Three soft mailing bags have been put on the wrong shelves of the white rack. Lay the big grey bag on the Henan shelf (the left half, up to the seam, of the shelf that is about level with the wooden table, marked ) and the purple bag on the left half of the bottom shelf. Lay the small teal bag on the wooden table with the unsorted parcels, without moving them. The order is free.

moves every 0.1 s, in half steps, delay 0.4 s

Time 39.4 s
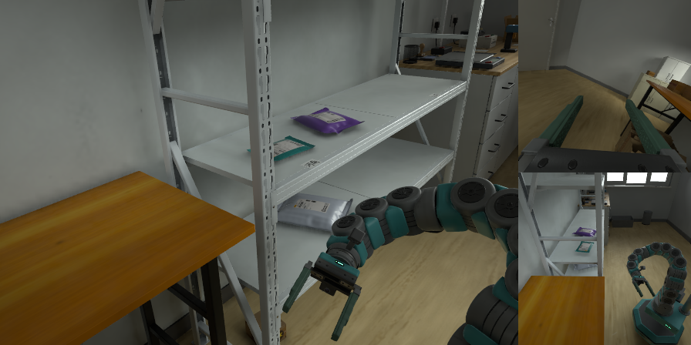C525 R515628372452507413415472545080e603602418

hold
R500494500
R500482500e500482500
R499468498e500466500
R499456498e499456498
R498450501e501454496
R498456501e500458500
R500458500e500460500
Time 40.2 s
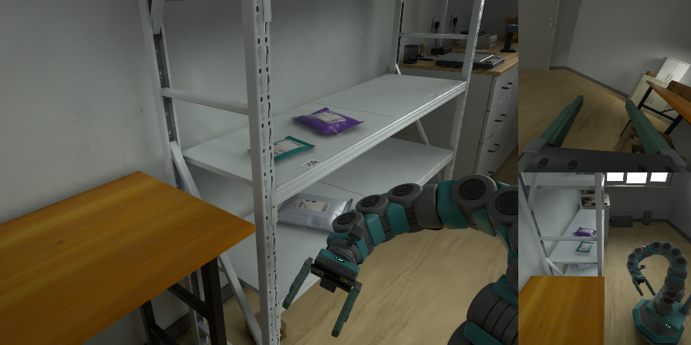C525 R515624372452507413415472545080e603598417

R500460500e500462500
R498464499e500464500
R498466499e501466502
R500474500e500470506
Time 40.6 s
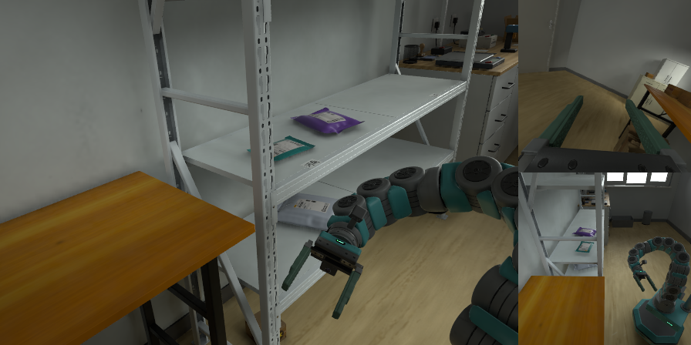C525 R515614372452507413415472545080e603588417

R500490500
hold
hold
hold
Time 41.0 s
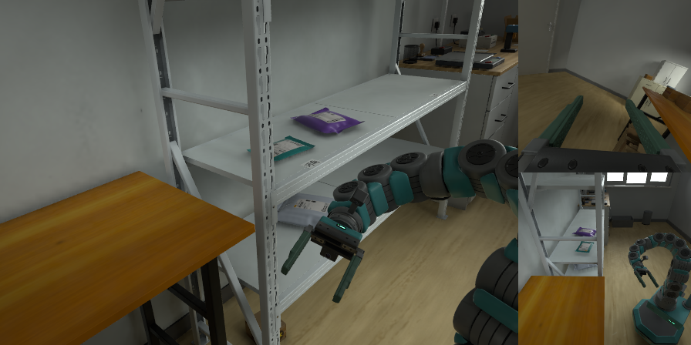C525 R515606372452507413415472545080e603580417

hold
R494500514498508494500
R486500533497516488500
R482500547496522485500
R480500555495528481500
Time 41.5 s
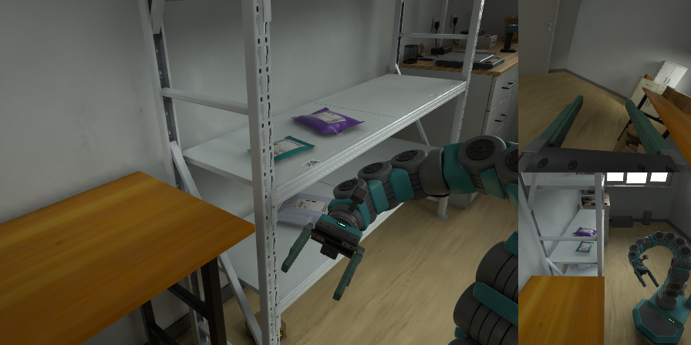C525 R515606372452507413415472545080e603580418

R481500559497532480500
R482500561499532482500
R485500560501532481500
R487498560503532481500
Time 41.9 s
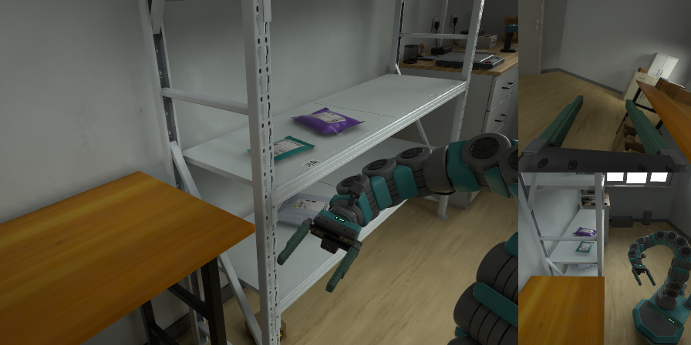C525 R512607380441510420420482557080e606577415

R489496559503532481500
R491494558505532482500
R495494557507532481500
R497494557509530479500
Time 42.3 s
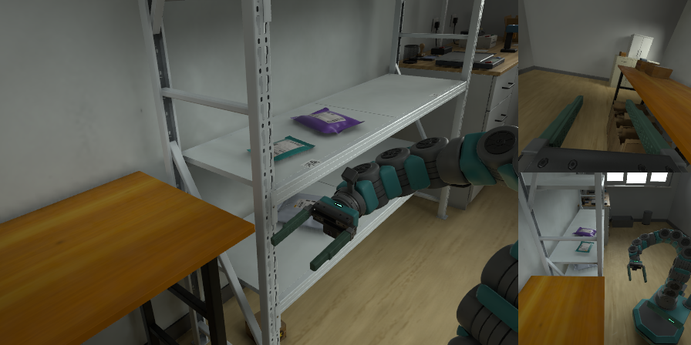C525 R509607394426520436434493575080e609570407

R497494557507530479500
R497494555505530480500
R501494556505530480500
R502492560505532480500
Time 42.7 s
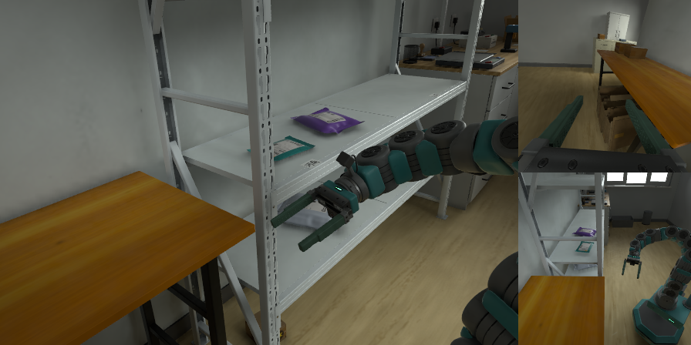C525 R508605407417534456453498588080e607561397

R505492563505532480500
R507492564503532481500
R510492568502534483500
R514490573500534485500
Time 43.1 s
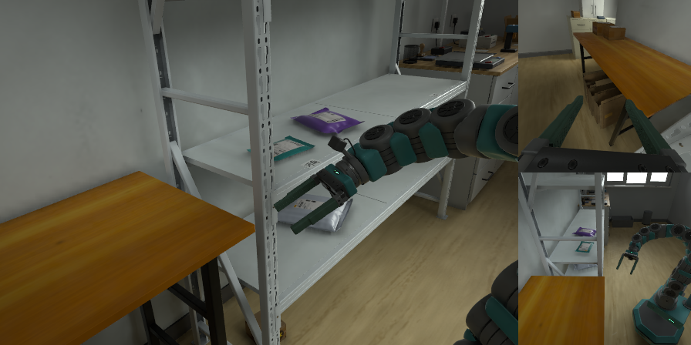C525 R508604420416549477474500597080e600553388

R519486578501534487500
R524488580501534489500
R530488585502536491500
R534486592502538493500
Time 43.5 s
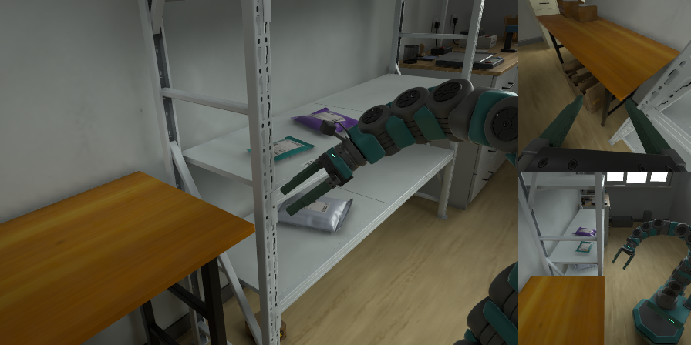C525 R510602435421561499499501600080e592548382

R536486600503538497500
R535486604504538499500
R527484607504538499500
R519482607504536501500
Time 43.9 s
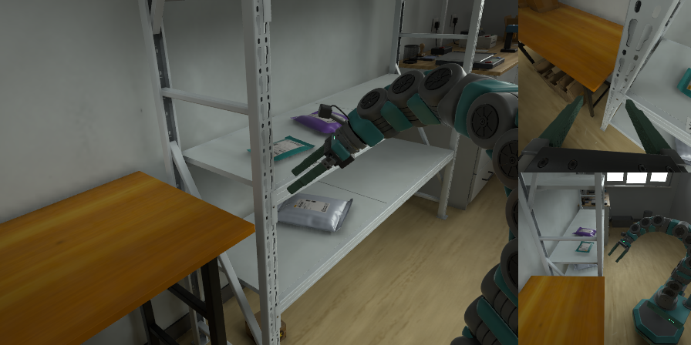C525 R516599453428567519526499597080e585545383

R511482609502538501500
R502482612503538503500
R491480608504536505500
R487484601502534506500
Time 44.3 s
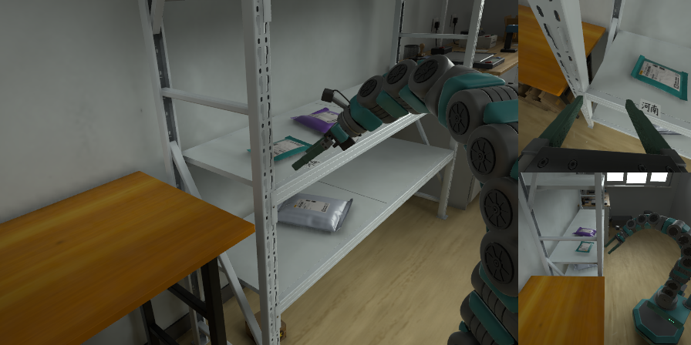C525 R523595476438567540552497586080e579545391

R485486581502528506500
R487488558504520505500
R494492531
hold
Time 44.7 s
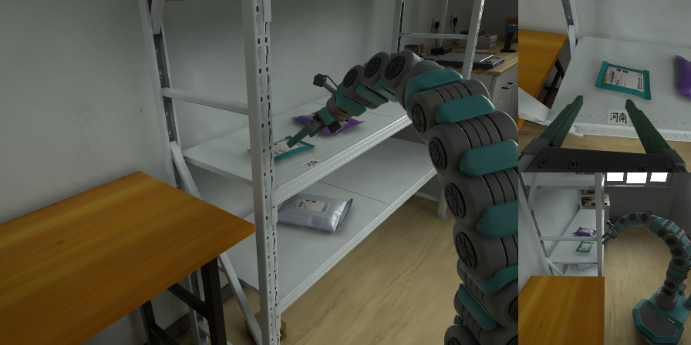C525 R522591501450566555573498568080e568548404

hold
hold
R499498498
hold
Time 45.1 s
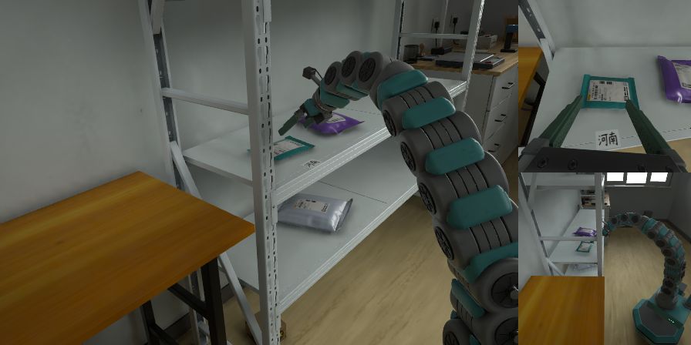C525 R520590511455565561581500559080e564550409

hold
hold
R499498498
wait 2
R494512514500502500500
R484530533500504500500
R477544550500504500500
R476550556500504500500
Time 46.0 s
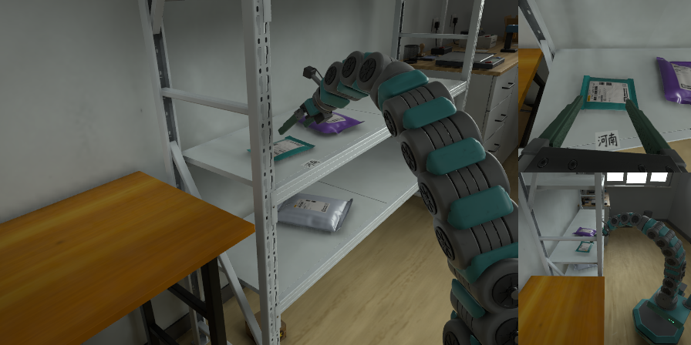C525 R520589511455564562581500559080e564550408

R480550549500504500500
R484542533
R491536519502502501500
R494534510
